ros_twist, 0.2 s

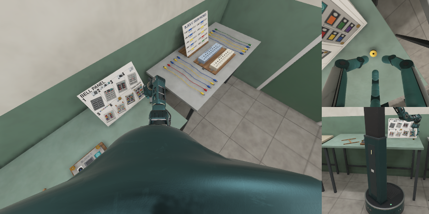R 589 11 926, -1 0 -100, -52 -85 1, 38, tips 0 -28 152, 24 14 153, -24 14 152. Base. Head -7 62. Camera 94 -7 1707, 47 -6 -88, -12 -99 0

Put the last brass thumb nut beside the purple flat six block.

twist: {linear: {x: 0.016, y: 0.029, z: -0.070}, angular: {x: 0.01, y: -0.01, z: 0.08}}
gripper: {position: 0.038}
thumb: {thumb_x: 0.000, thumb_y: 0.000, thumb_z: 0.000}
index: {index_x: 0.000, index_y: 0.000, index_z: 0.000}
middle: {middle_x: 0.000, middle_y: 0.000, middle_z: 0.000}
cmd_vel: {linear: {x: 0.000, y: 0.000}, angular: {z: 0.00}}
head: {pan: 0.00, tilt: 0.00}
